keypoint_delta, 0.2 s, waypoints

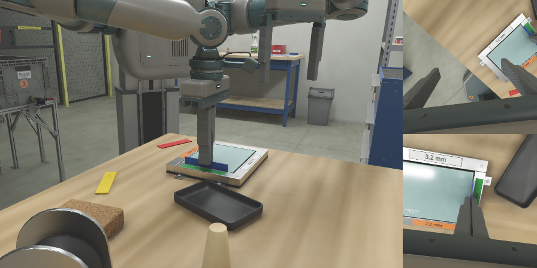R 12 245 649, 0 100 0, -44 0 -90, 1. L 201 86 762, 0 100 0, -90 0 -44, 128. Camera 287, 0 28 96, 100 -1 0

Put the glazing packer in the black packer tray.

R500483500498500496502499504 L500500500500500500500500500
